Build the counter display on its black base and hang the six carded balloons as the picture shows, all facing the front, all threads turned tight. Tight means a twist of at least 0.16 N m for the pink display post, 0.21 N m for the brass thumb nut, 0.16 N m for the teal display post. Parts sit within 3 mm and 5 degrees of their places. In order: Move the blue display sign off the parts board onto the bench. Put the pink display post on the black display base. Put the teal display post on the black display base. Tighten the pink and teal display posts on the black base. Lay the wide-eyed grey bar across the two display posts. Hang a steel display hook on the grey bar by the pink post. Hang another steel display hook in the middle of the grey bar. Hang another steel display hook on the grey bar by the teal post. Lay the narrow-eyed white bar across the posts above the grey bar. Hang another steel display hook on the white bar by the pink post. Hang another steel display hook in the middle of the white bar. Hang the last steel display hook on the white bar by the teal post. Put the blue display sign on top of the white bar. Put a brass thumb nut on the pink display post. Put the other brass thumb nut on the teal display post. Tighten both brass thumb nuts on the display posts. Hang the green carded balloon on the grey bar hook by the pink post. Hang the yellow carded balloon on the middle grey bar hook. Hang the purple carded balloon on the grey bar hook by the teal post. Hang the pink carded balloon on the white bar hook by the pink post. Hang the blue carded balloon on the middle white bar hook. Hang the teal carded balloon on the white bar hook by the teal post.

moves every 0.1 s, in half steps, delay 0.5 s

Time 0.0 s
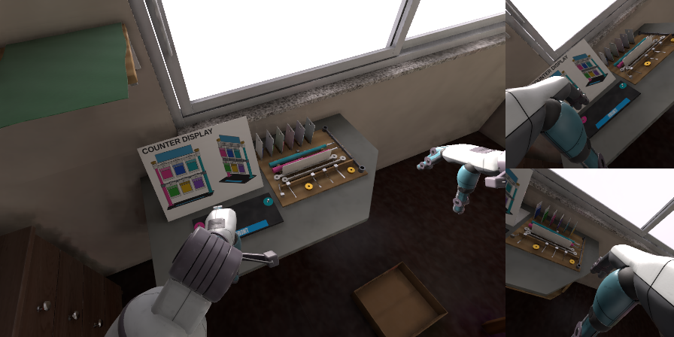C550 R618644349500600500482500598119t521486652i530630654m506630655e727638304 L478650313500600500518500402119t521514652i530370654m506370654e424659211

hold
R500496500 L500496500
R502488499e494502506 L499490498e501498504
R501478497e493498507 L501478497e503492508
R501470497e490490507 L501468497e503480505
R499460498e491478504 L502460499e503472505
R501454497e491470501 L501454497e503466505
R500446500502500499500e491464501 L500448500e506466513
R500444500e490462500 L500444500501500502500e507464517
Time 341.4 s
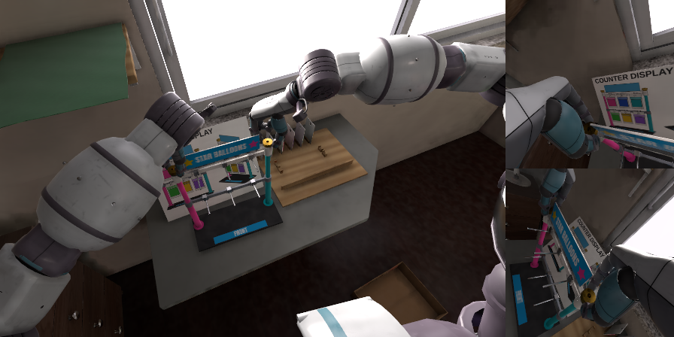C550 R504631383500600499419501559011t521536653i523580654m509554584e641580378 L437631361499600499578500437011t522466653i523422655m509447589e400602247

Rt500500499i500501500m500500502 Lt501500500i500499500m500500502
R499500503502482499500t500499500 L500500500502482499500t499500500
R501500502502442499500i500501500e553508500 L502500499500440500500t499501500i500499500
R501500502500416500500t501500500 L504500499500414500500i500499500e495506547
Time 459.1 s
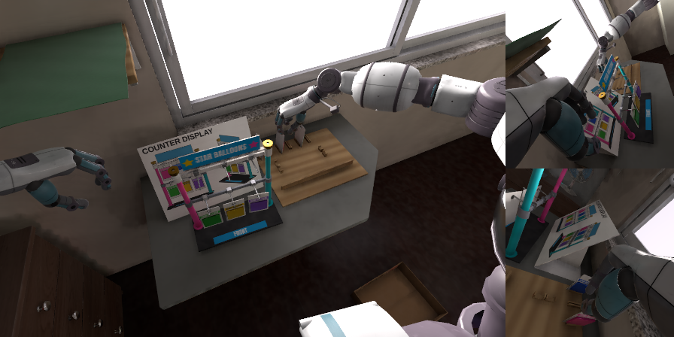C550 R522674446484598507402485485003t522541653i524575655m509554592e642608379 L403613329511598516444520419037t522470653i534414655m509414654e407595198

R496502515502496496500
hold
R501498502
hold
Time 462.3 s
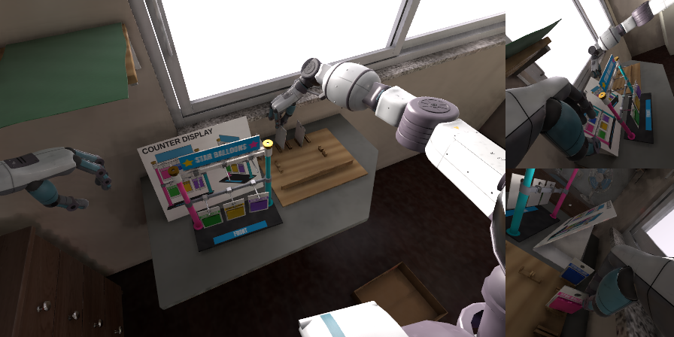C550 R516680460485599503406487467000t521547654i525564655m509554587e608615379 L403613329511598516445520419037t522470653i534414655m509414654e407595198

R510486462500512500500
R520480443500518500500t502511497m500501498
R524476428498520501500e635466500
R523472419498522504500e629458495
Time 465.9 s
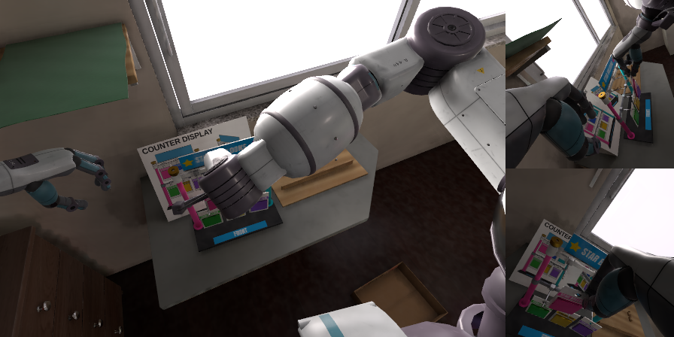C550 R468637347499598518480482596000t521547653i525564655m509556579e575566365 L403613329511598516445520419037t522470653i534414655m509414654e407594198

hold
hold
hold
R497502507503502501500e497514502
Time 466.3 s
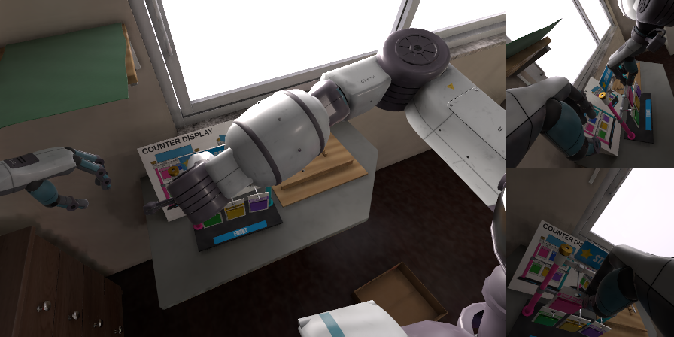C550 R462639347499598519486481597000t521547653i525564655m509556579e568568363 L403613329511598516445520419037t522470653i534414655m509414654e407594198

R495504513504502502500e495522503
R493506519e497530507
R493504522e501530509
R495504521
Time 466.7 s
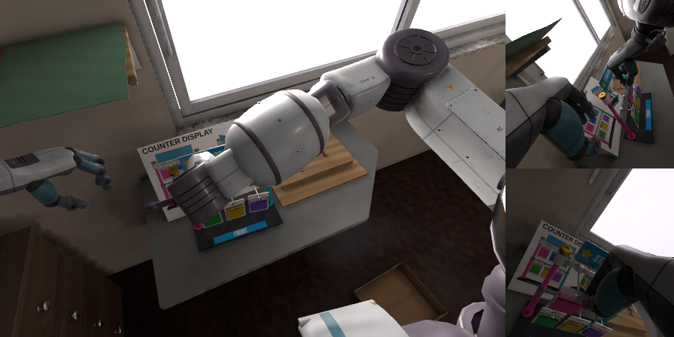C550 R462639348499598519486481597000t521547653i525564655m509556579e568568363 L403613329511598516445520419037t522470653i534414655m509414654e407594198

R495506518
R496508512502500499500
R497506507t502509498i500498499
R498504501t501503499i500499500
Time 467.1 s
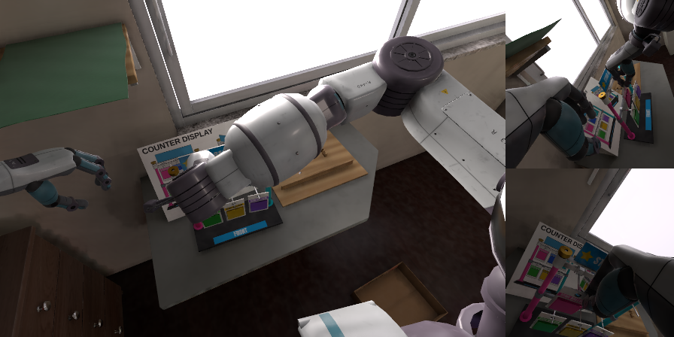C550 R461639351499598521487479597000t521547653i525564655m509556579e568573364 L403613329511598516445520419037t522470653i534414655m509414654e407594198

Rt500499500i500501500
hold
Rt500499500i500501500
Ri499503501
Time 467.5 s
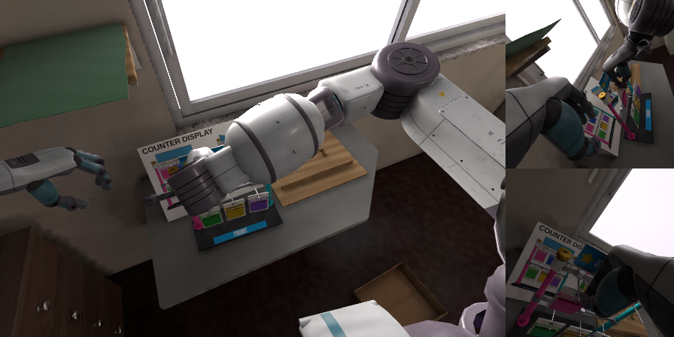C550 R460641354499598521487479597000t521547653i525564655m509556579e568575365 L403613329511598516445520419037t522470653i534414655m509414654e407594198

Rt501498499i499506501
Rt501495499i498514502m500499504
Rt501492499i498516500m500498509
Rt500495500i498513501m500498509
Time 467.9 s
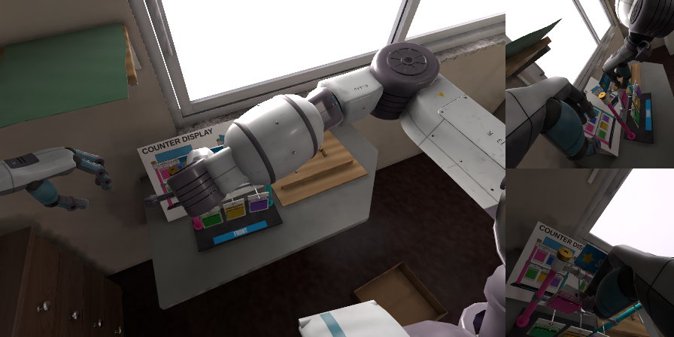C550 R460641354499598521487479597000t521544654i525563655m509556579e568575365 L403613329511598516445520419037t522470653i534414655m509414654e407594198

Rt500499501i500504499m500499509
Rt500502501i501498499m500500503
Rt500503500m500500503
R500492500t500503500i500498499m500500502
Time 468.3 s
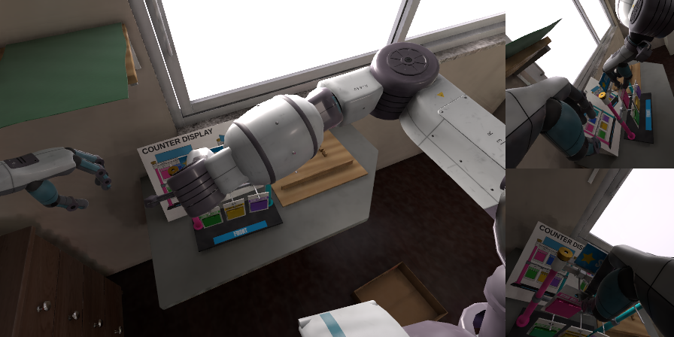C550 R460641354499598521487479597003t522540653i524573657m509555583e568575365 L403613329511598516445520419037t522470653i534414655m509414654e407594198

R500482500m500500503
R501472497
R503468493
R508466483
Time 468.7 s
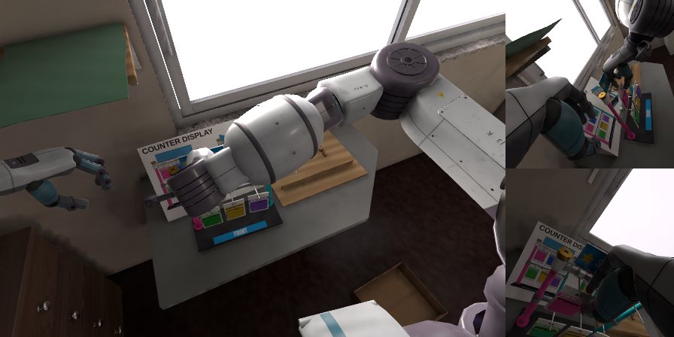C550 R460641354499598521487479597005t522539654i524576655m509554590e568575365 L403613329511598516445520419037t522470653i534414655m509414654e407594198

R516464477500498500500e511472498
R531448496500488500500
R547428526499480498500
R562420552497474499500
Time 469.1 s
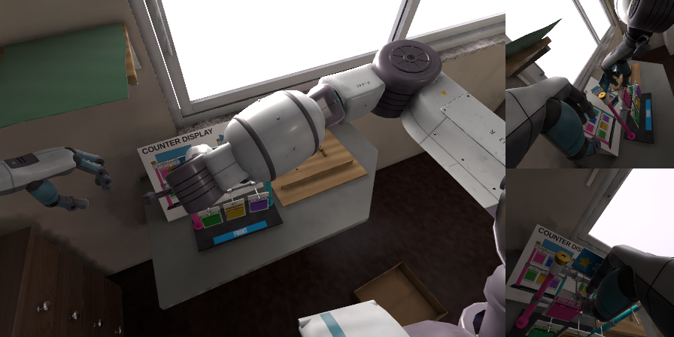C550 R460636353499598521487479597003t522541654i524575655m509554593e569573364 L403613329511598516445520419037t522470653i534414655m509414654e407594198

R570430564497472499500e626472536
R573442572497468499500e639480534
R572454574499466498500
R575468579499466498500
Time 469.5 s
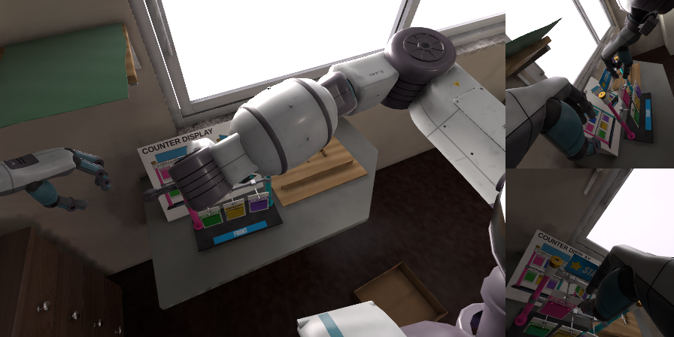C550 R466625353498598522480478595003t522541654i524575655m509554593e577566367 L403613329511598517445520419037t522470653i534414655m509414654e407594198

R579486584497466499500e645528522
R576500591497464499500
R574512592499462498500
R567526592499462498500
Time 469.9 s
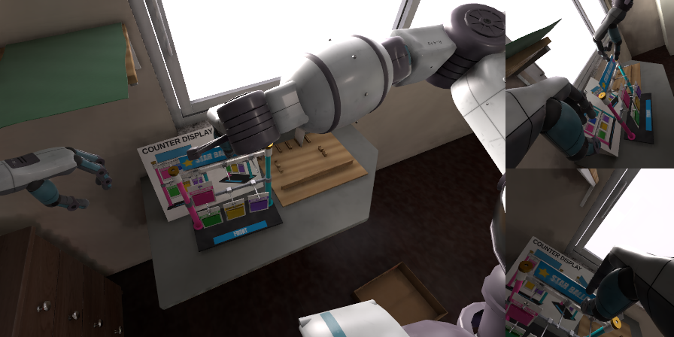C550 R480613366494598520459479589003t522541654i524575655m509554593e604562373 L403613329511598517445520419037t522470653i534414655m509414654e407594198

R561536594499464498500e605554499
R554550591497464499500e587558497
R548558593499462498500e574560496
R540568591499462498500e554562497
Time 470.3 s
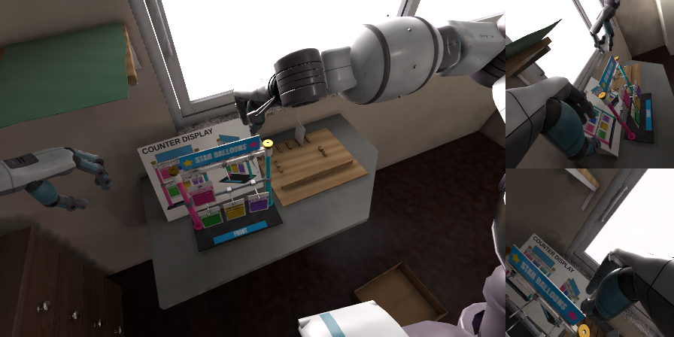C550 R495612384491598517438481576003t522541654i524575655m509554593e632569377 L403613329511598516445520419037t522470653i534414655m509414654e407594198

R532570590499462498500e533558499
R521580585499462498500e512566504
R512582581500460500500e499568506
R503586580500460500500
